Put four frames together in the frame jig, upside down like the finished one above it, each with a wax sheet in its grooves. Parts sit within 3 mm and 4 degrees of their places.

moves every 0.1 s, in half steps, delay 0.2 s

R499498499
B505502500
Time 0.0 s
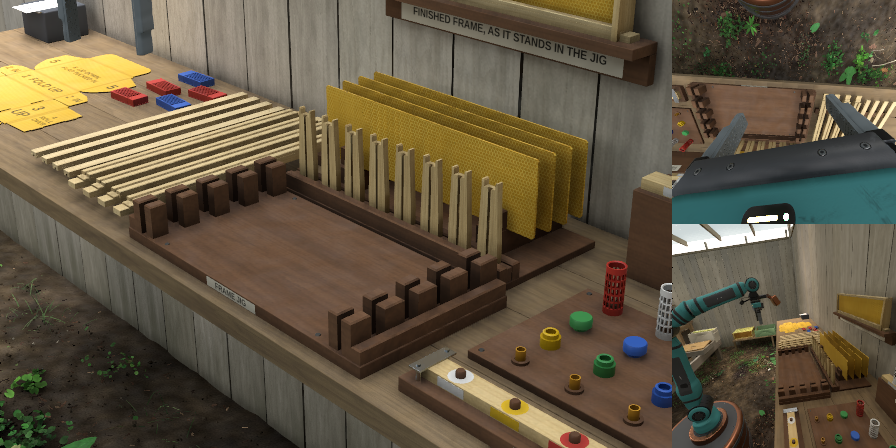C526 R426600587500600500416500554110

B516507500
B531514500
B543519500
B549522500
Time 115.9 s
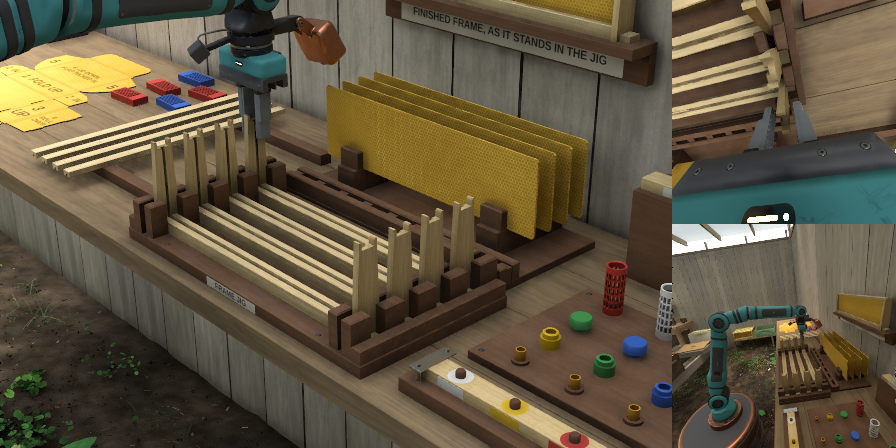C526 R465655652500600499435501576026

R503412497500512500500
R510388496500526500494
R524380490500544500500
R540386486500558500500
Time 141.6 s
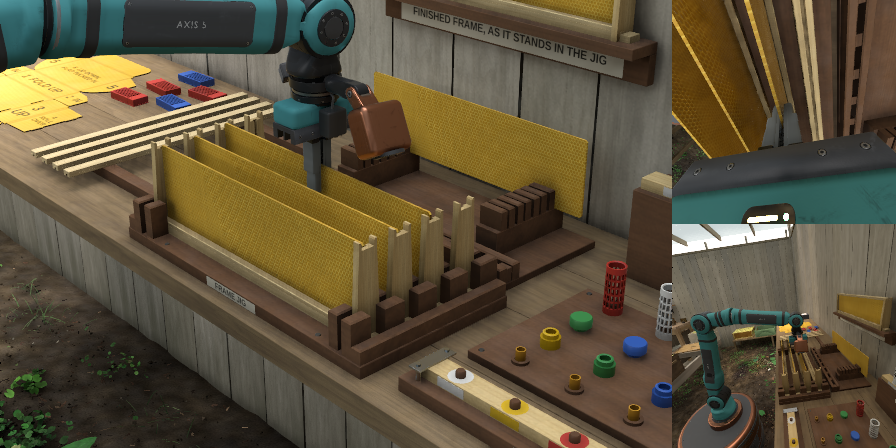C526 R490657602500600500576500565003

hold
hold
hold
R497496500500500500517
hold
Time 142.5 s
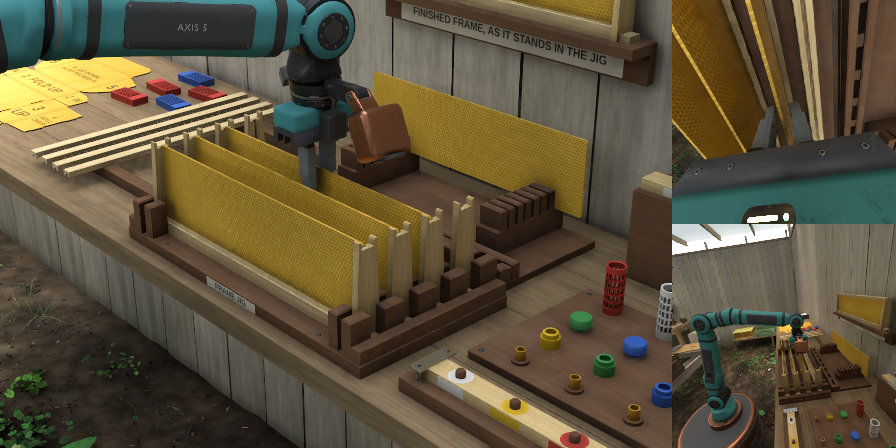C526 R490657602499600500576500565020

R503412503501500496500
R509386508503500494510
R526370525507500490500
R545372542513500487500
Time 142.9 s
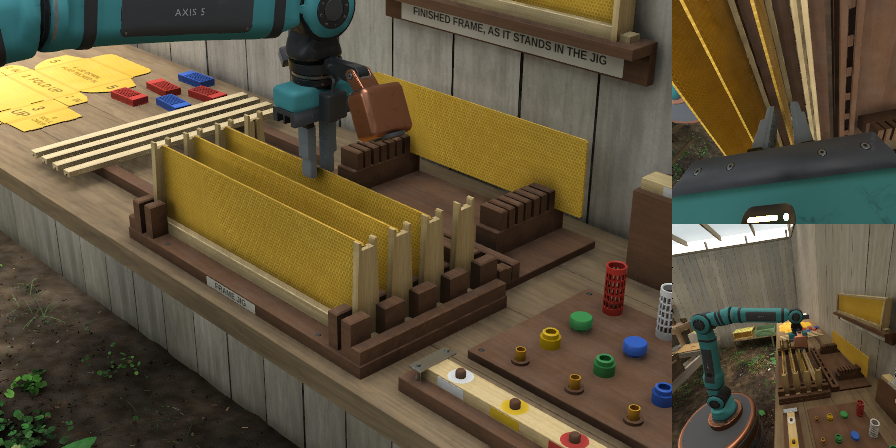C526 R490645602501600501576499565029

R574396565515500484500
R595426583514500483500
R611466596514500483500
R616496601515500482500
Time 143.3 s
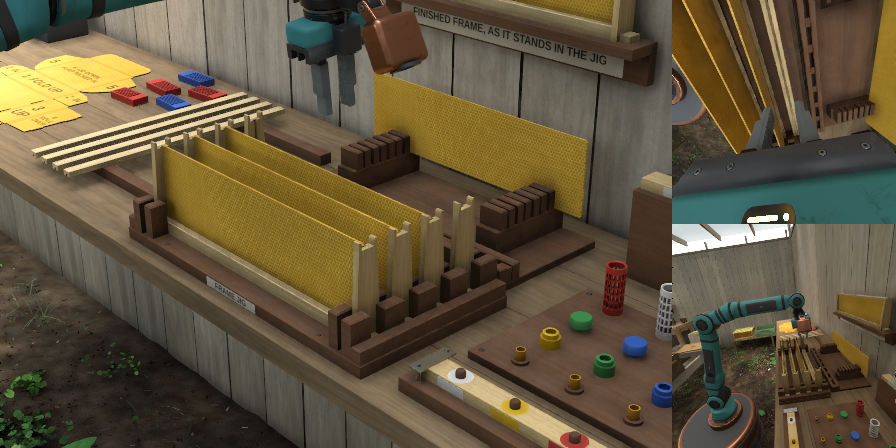C526 R501627611509599508576488564030

R618518600515500482500
R616530598515500482500
R615538600515500482500
R615542600515500482500
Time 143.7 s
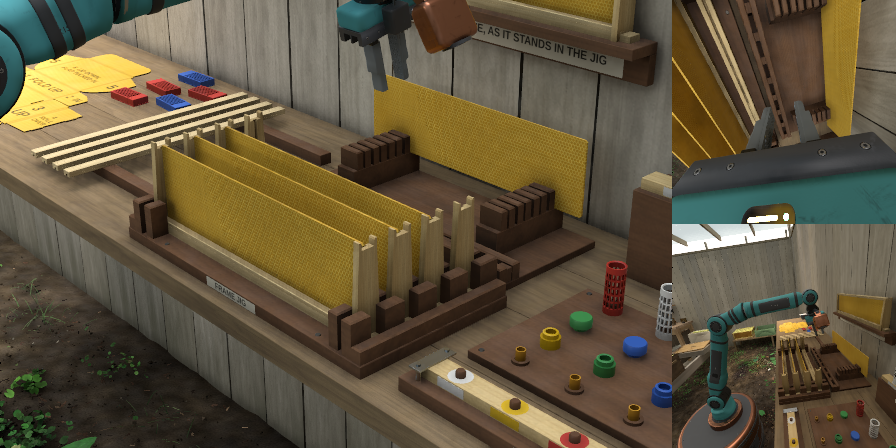C526 R521628628518597516574476563030

R609544594515500482500
R599546584513500484500
R575546563
R548540542506500494500
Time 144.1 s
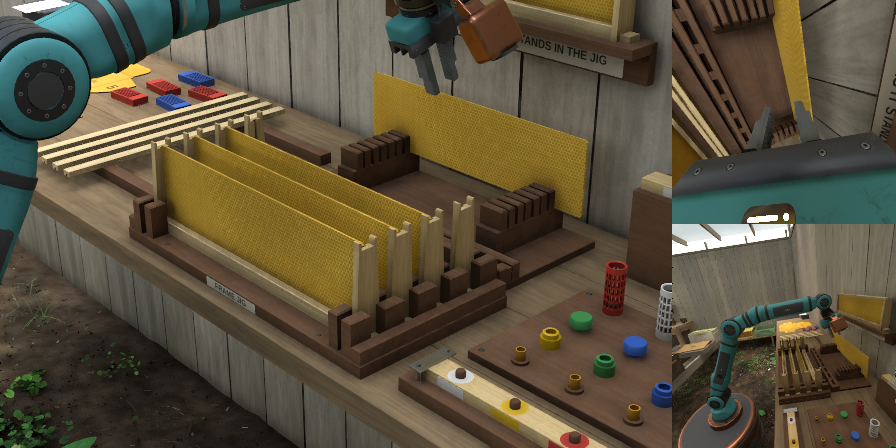C526 R539635644527593523571464561030

R524526521
hold
hold
R499500501
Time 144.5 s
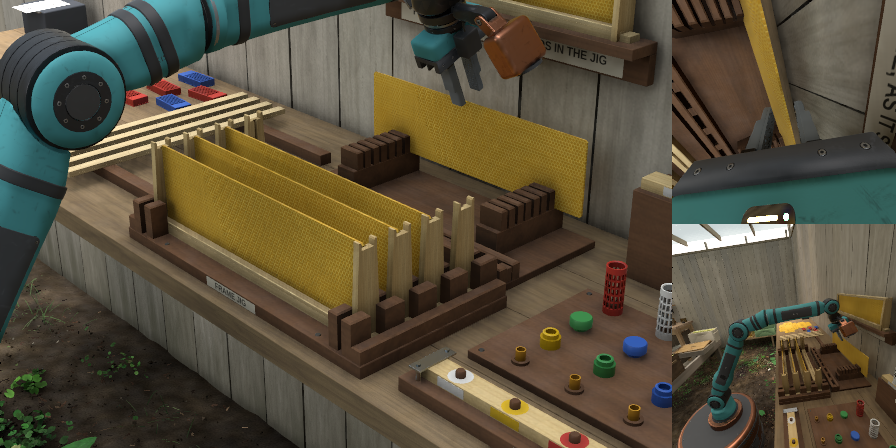C526 R546640650529592525570461560030

hold
hold
hold
hold
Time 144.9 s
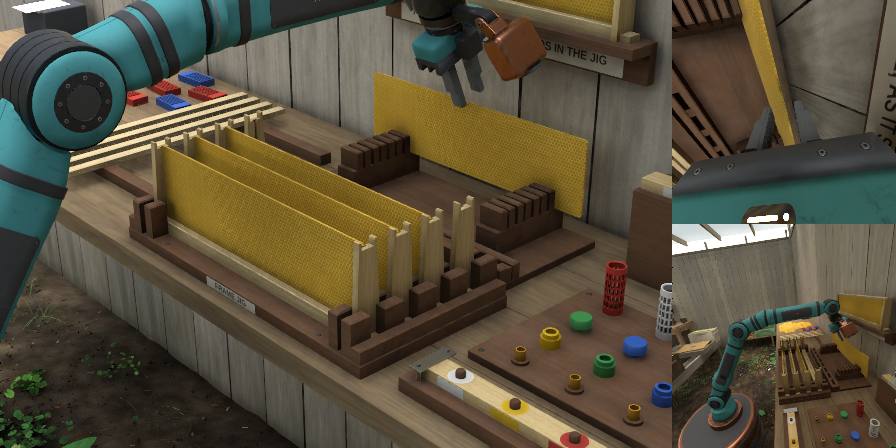C526 R546641650530592525570461560030

R501518501
R506538506
R510558510499500501500
R510562510496500504500
R507556507489500511500
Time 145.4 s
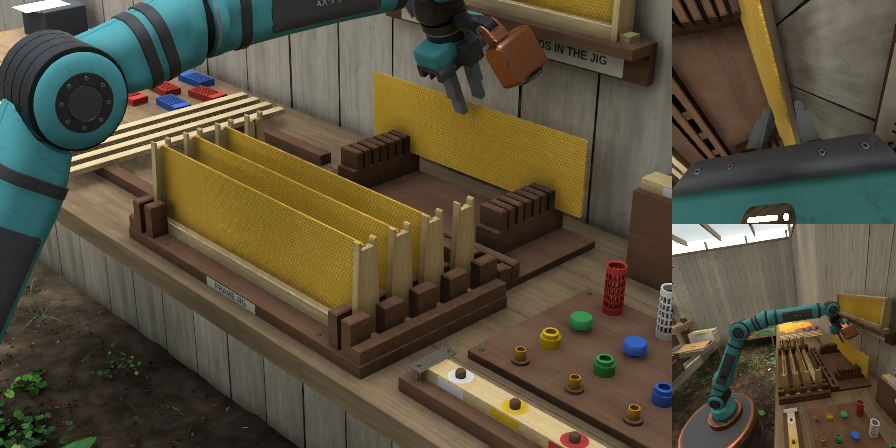C526 R547646651529592525570461560030

R503550503483500520492
R500546503480500523500
R499540501482500521500
R497524500487500516500
